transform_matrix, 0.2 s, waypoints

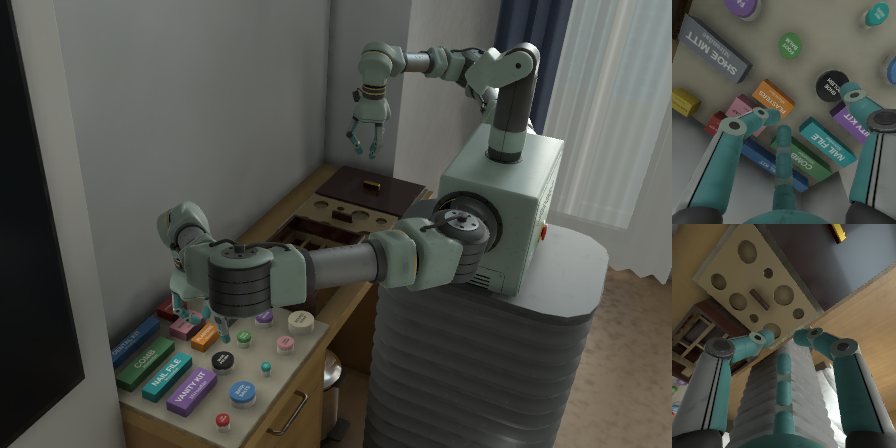R 419 -337 228, 0 0 -100, -94 -34 0, 26, tips 0 -21 147, 18 10 147, -18 10 147. L 504 297 95, -1 -15 -99, -94 35 -4, 50, tips 0 73 147, 11 -7 147, -12 -7 147. Base. Camera -150 1165 985, 34 -78 -52, -90 -42 5
right matrix: 0.342 -0.940 0.004 0.419 -0.940 -0.342 0.001 -0.337 0.001 -0.004 -1.000 0.228; gripper: 0.026; thumb: 0.000 -0.021 0.147; index: 0.018 0.010 0.147; middle: -0.018 0.010 0.147
left matrix: -0.348 -0.937 -0.011 0.504 -0.926 0.346 -0.154 0.297 0.148 -0.044 -0.988 0.095; gripper: 0.050; thumb: 0.000 0.073 0.147; index: 0.011 -0.007 0.147; middle: -0.012 -0.007 0.147
base: 0.000 0.000 0.000

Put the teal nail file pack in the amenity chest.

right matrix: 0.342 -0.940 0.004 0.419 -0.940 -0.342 0.002 -0.337 -0.001 -0.005 -1.000 0.228; thumb: 0.000 -0.022 0.147
left matrix: -0.120 -0.993 0.005 0.522 -0.991 0.120 -0.059 0.367 0.058 -0.012 -0.998 0.080
